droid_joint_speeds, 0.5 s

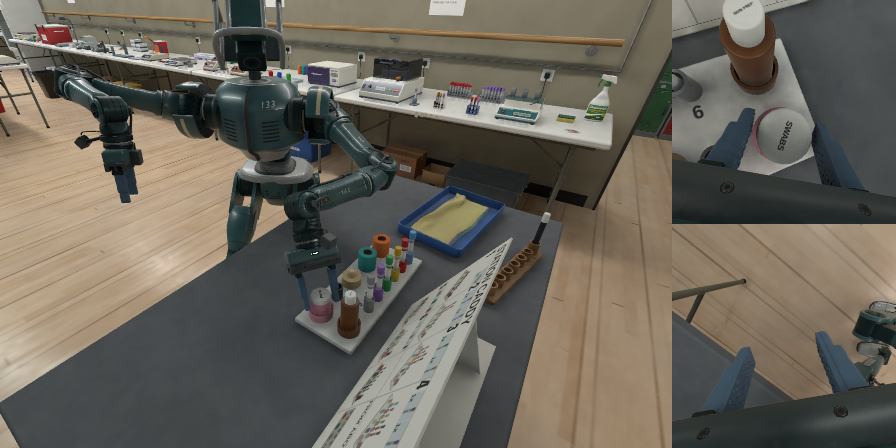R joints 127 57 -117 117 -79 80 -54, 427 -243 913, 18 0 -98, -92 -35 -17, 60. L joints 71 39 -70 80 45 -82 66, 634 289 795, 46 25 -85, 46 -89 -1, 56. Torso joints 255. Base. Camera 1152 364 1333, -84 -7 -55, -9 100 1

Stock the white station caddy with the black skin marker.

[0.00, 0.00, 0.00, 0.00, 0.00, 0.00, 0.00, 0.45, 0.06, 0.02, 0.04, 0.07, 0.04, -0.11, 0.00, 0.49, 0.000, 0.000, 0.000, 0.000]
